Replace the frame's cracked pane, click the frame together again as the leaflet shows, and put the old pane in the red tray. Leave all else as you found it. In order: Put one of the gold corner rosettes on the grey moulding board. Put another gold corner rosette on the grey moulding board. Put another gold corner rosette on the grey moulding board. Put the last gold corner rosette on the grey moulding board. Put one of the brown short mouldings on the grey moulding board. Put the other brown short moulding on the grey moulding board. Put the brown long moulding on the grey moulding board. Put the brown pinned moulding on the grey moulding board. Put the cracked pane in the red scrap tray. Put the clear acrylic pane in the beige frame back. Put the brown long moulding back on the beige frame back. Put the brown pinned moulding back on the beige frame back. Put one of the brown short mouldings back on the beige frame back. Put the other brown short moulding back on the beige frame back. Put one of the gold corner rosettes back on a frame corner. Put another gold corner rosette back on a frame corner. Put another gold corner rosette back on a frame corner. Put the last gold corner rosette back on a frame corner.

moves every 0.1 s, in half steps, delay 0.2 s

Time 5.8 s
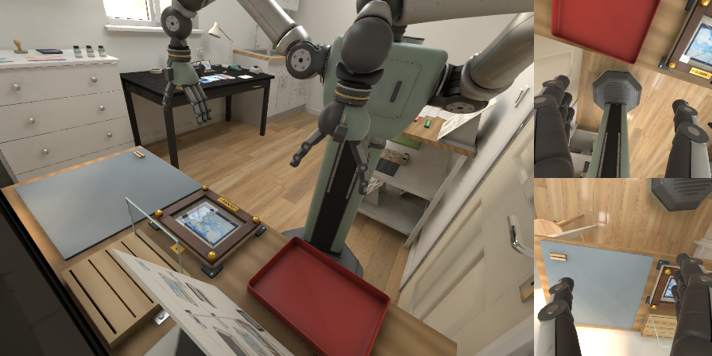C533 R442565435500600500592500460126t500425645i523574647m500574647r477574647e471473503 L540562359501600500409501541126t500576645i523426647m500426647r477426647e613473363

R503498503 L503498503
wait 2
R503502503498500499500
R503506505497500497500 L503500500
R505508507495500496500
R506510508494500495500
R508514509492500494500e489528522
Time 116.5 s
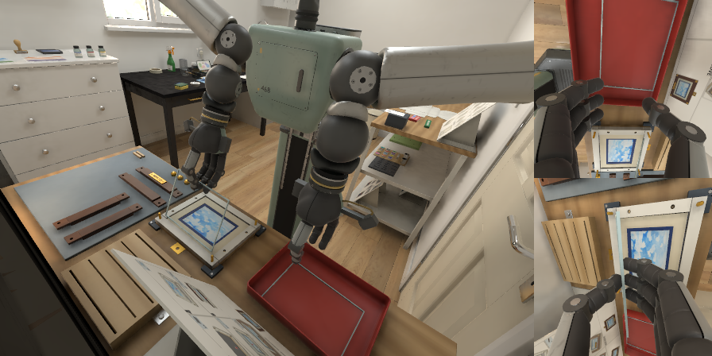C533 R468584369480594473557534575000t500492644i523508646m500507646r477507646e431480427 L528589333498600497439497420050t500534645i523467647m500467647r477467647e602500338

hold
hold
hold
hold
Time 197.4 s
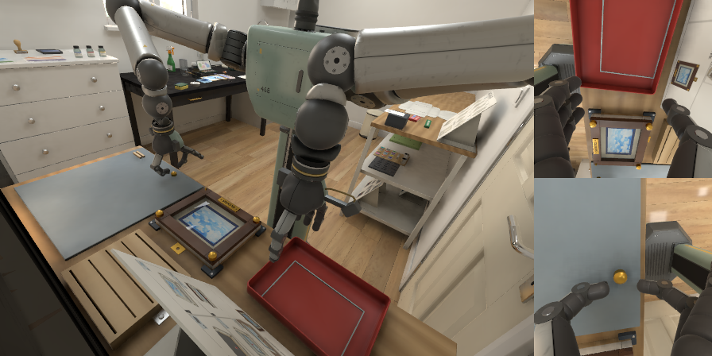C533 R432614425506599509560489580032t500475629i523602629m500524631r477603629e393505472 L523586336500600500440500420105t500562645i523440647m500439646r477440647e594495337

hold
R500514503t500503500m500496500e496522498
R500528503t500505500m500495500e492538499
R500526503m500495500e493532497
R501516502m500495500
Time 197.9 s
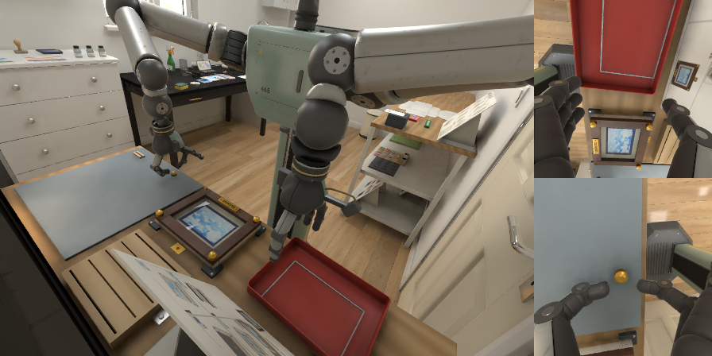C533 R432615425506599509560489580031t500475629i523602629m500523631r477603629e393506472 L523586336500600500440500420105t500562645i523440647m500439646r477440647e594495337

Rt500503500m500495500
Rm500495500
Rt500502501m500495500
Rt500503501m500495500
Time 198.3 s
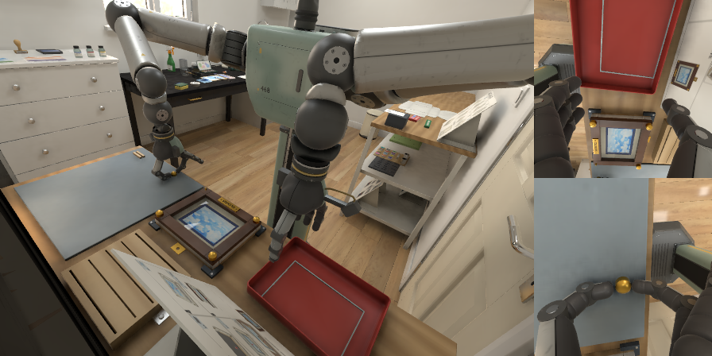C533 R431619425506599509560489579020t500480628i523602629m500517631r477603629e392511472 L523586336500600500440500420105t500562645i523440647m500439646r477440647e594495337

Rt500499500m500499499
Rt500504498i500498502m500492495r500497503
Rt500508495i500494505m500484489r500495504
Rt500512493m500479486r500494505
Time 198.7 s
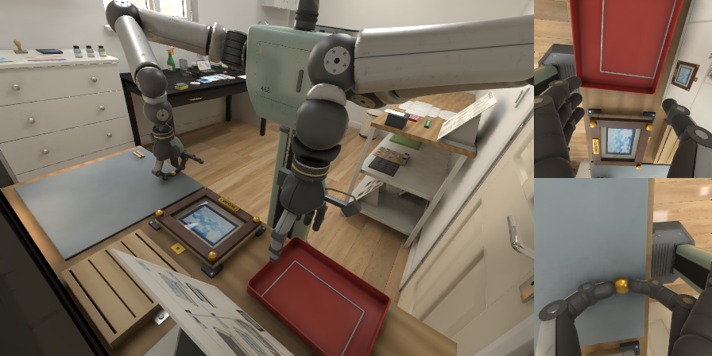C533 R431619425506599509560489579015t500481629i523602629m500514632r477603629e392511472 L523586336500600500440500420105t500562645i523440647m500439646r477440647e594495337

Ri500494505m500481488r500494505
Rt500513494i500494505m500481489r500494505
Ri500493505r500493505
Rt500513493i500493505r500493505
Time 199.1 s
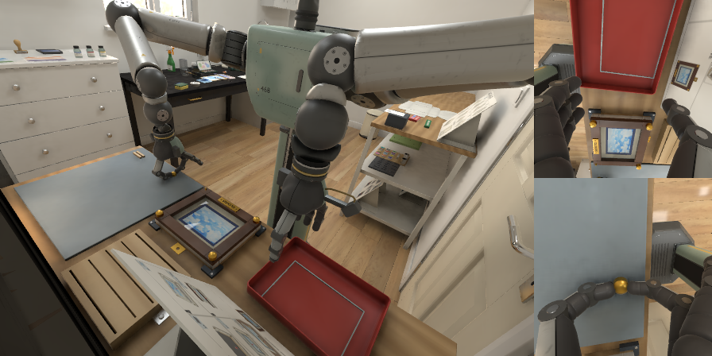C533 R432619425506599509560489579012t500482628i523597634m500512629r477597634e392511472 L523586336500600500440500420105t500562645i523440647m500439646r477440647e594495337

Ri500493504r500493504
R502492503i500493504m500480488r500493504
R502480503i500494504r500493504
R501456502i500494503r500493504
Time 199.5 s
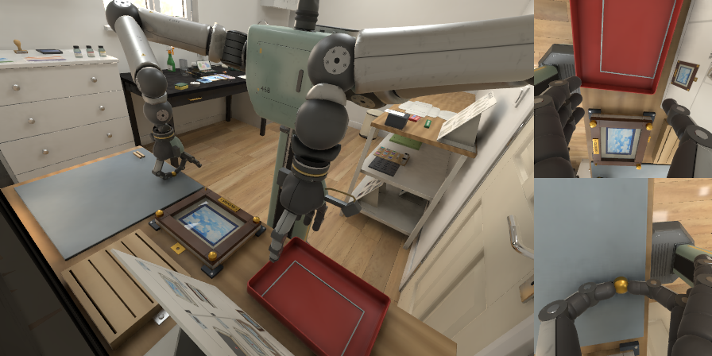C533 R432619425506599509560489579012t500482628i523589639m500512630r477590639e392511472 L523586336500600500440500420105t500562645i523440647m500439646r477440647e594495337

R505438497r500493503
R523436484
R545448470500500500500i500497501r500496502
R565470454i500497501e522470428
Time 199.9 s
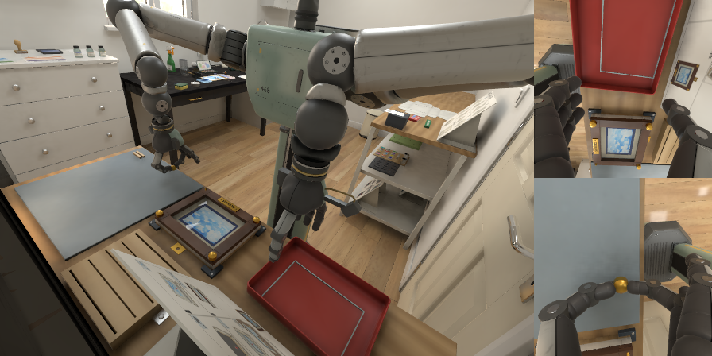C533 R432611425506599509560489579012t500482628i523582644m500512630r477581644e393506474 L523586336500600500440500420105t500562645i523440647m500439646r477440647e594495337

R576488444
R580498441500500500500
R582500442
R578502444
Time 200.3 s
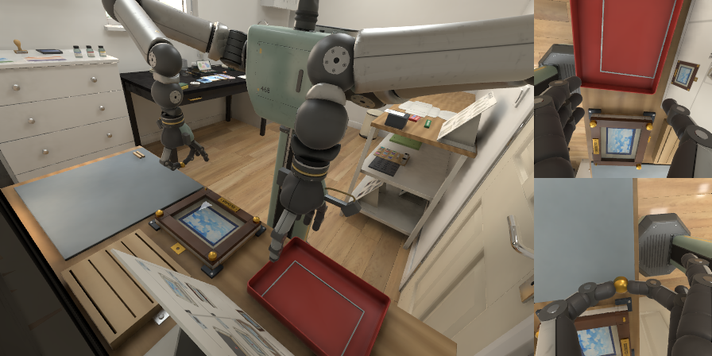C533 R447603414506599509560489579012t500482628i523578645m500512630r477578645e400501454 L523586336500600500440500420105t500562645i523440647m500439646r477440647e593495337

R573506448e547504418
R550520467
R526528484
R508522497
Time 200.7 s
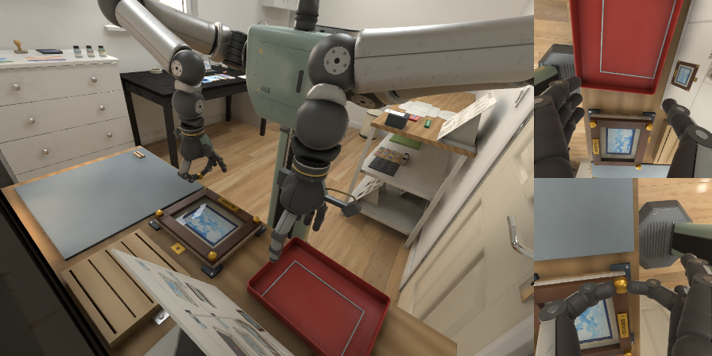C533 R462604403506599509560489579012t500482628i523578645m500512630r477577646e407501440 L523586336500600500440500420105t500562645i523440647m500439646r477440647e594495337

hold
hold
hold
hold
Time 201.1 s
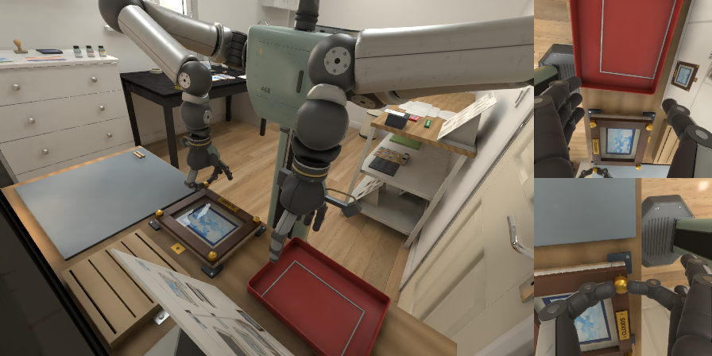C533 R465608400506599509560489579012t500482628i523578645m500512630r477577646e409504435 L523586336500600500440500420105t500562645i523440647m500439646r477440647e594495337

hold
hold
R498498504
hold
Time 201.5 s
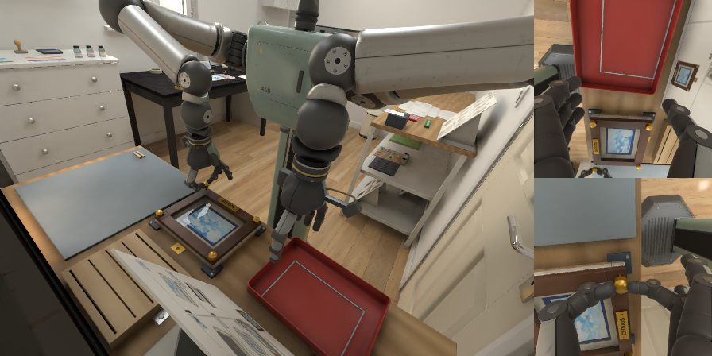C533 R465608400506599509560489579012t500482628i523578645m500512630r477577646e409504436 L523586336500600500440500420105t500562645i523440647m500439646r477440647e594495337

hold
hold
R500504503
R500508503
R500508503
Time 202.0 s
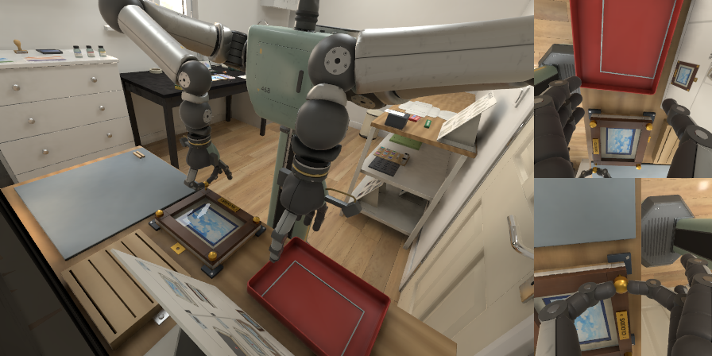C533 R465609401506599509560489579012t500482628i523578645m500512630r477577646e409504436 L523586336500600500440500420105t500562645i523440647m500439646r477440647e594495337

R498508504
R498506501
R500502500
R503500500
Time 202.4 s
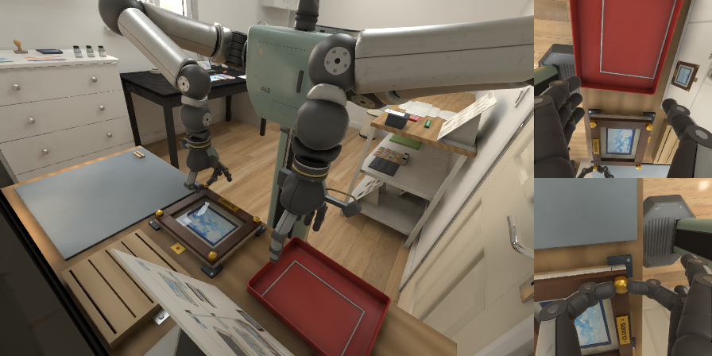C533 R464610401506599509560489579012t500482628i523578645m500512630r477577646e409505436 L523586336500600500440500420105t500562645i523440647m500439646r477440647e594495337

R502500503t500513492m500481489
R501502504
R498504504
R500506503
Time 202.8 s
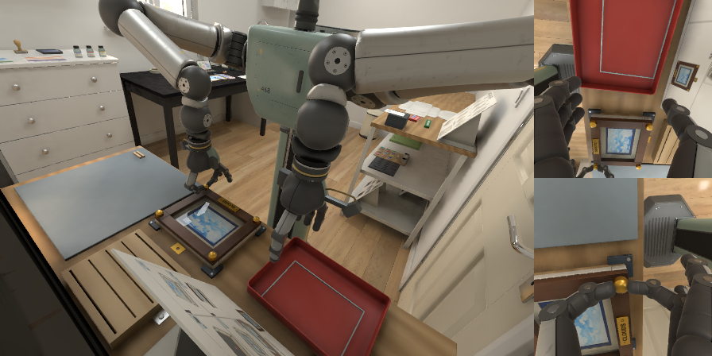C533 R465611401506599509560489579012t500482628i523578645m500512630r477577646e409506435 L523586336500600500440500420105t500562645i523440647m500439646r477440647e594495337

R500508503
R500508503
R500510503
hold
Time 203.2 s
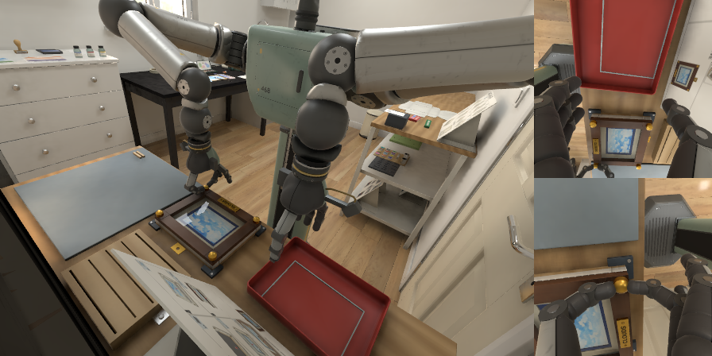C533 R465612401506599509560489579012t500483628i523578645m500512630r477577646e409507435 L523586336500600500440500420105t500562645i523440647m500439646r477440647e594495337

hold
R500504503
R500500503
R500498503
R500496503
hold
R500496503
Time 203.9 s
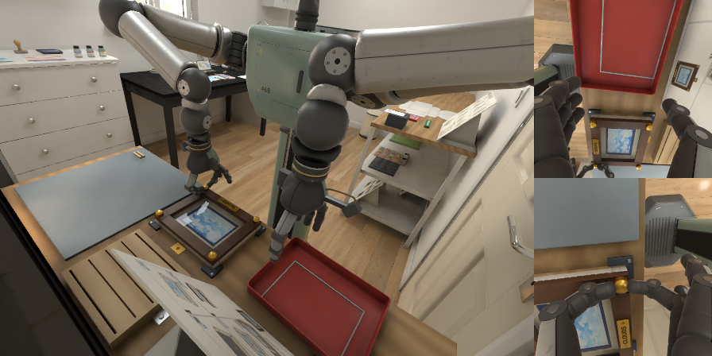C533 R465612401506599509560489579012t500483628i523578645m500512631r477577646e409507435 L523586336500600500440500420105t500562645i523440647m500439646r477440647e594495337

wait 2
Rt500507496m500490495
R500498503t500500499m500499500
Rt500499500m500501500
Rt500499500
Rt500499500m500500499
Rt500499500m500501500
R500496503t500495500i500502499m500505499r500502499
R500492503t500491501i500512494m500511499r500513493
R501482502t500489501i500517491m500513499r500519489
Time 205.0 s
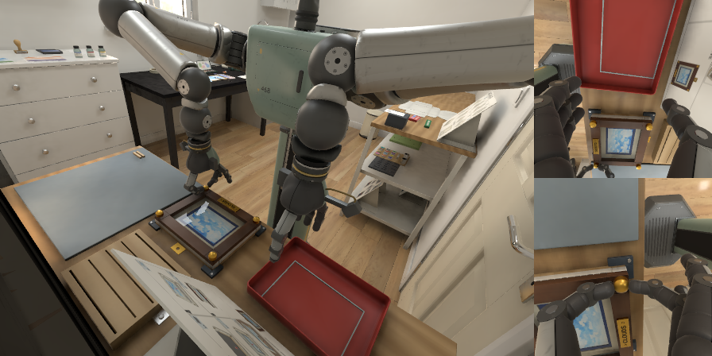C533 R465611401506599509560489579017t500480628i523578645m500515631r477578645e409506435 L523586336500600500440500420105t500562645i523440647m500439646r477440647e594495337

R500470503t500489501i500516490m500512500r500519488
R495450506t500489504i500512491m500511502r500512491
R484434509t500488508i500505496m500511506r500508493e495454531
R456436517t500488513m500512511
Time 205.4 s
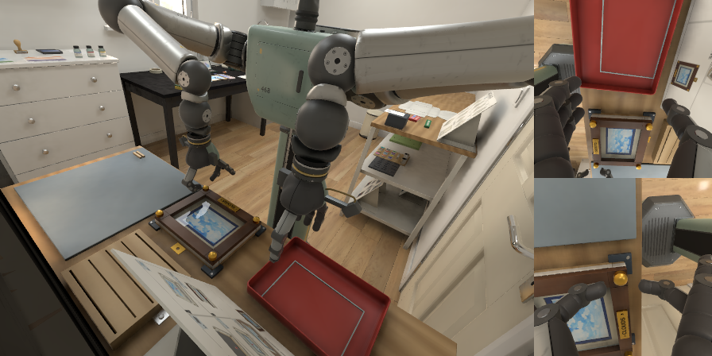C533 R464607401506599509560489579039t500470629i523595636m500527631r477596635e409504436 L523586336500600500440500420105t500562645i523440647m500439646r477440647e594495337

R429450528t500492509r500504497
R414458534t500496505i500504497
R411462536i500504496e471478584
R412464535t500498500i500504496e485464582
